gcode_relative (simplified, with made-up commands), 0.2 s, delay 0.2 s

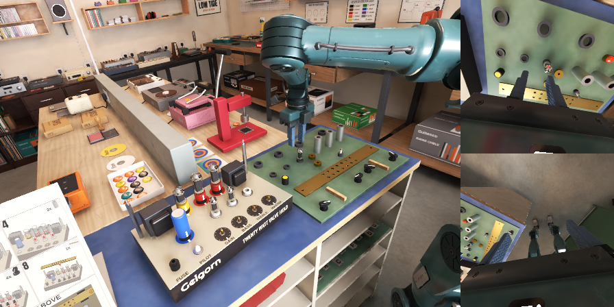R 481 -10 324, 0 0 -100, 0 -100 0, 110. L 304 508 110, 0 1 -100, 72 -69 0, 36. Base. Camera -475 520 542, 82 24 -52, 21 -97 -12

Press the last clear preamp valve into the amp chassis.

T2 G91 G1 X3.3 Y-1.8 Z-4.0
